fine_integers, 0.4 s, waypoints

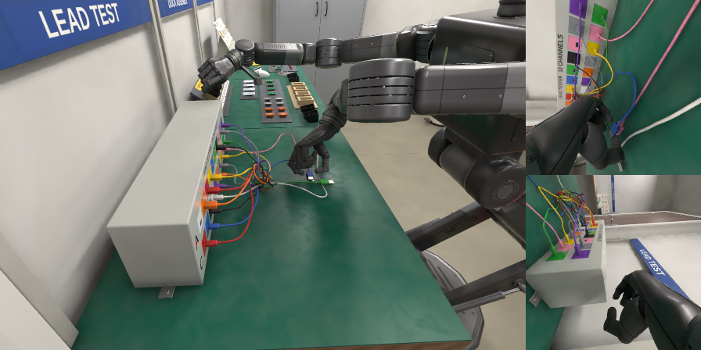R 736 -249 163, 78 27 -57, -4 93 38, 6, tips 17 32 106, 18 62 108, 6 43 74, -10 40 66, -21 39 59. L 428 20 11, -2 57 -82, -100 -4 0, 15, tips 17 -26 106, 17 -68 108, 7 -43 74, -10 -40 66, -22 -39 59. Base. Camera 572 622 431, -2 -83 -56, -100 4 -2
73583,-24897,16268,1579,22081,4544,631,1724,3152,10643,1781,6233,10780,603,4332,7394,-960,4024,6617,-2140,3871,5927,42824,2021,1096,-19119,18368,6002,1489,1667,-2569,10629,1707,-6798,10798,655,-4319,7394,-995,-4021,6587,-2153,-3915,5942,0,0,0

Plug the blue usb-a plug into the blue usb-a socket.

73574,-24890,16274,1574,22083,4535,609,1738,3093,10651,1794,6249,10751,572,4330,7350,-962,4028,6631,-2091,3881,5889,42799,2074,3270,-19119,18366,6002,1532,1738,-2498,10702,1703,-6802,10793,656,-4321,7407,-998,-3975,6611,-2130,-3921,5964,10,3,0
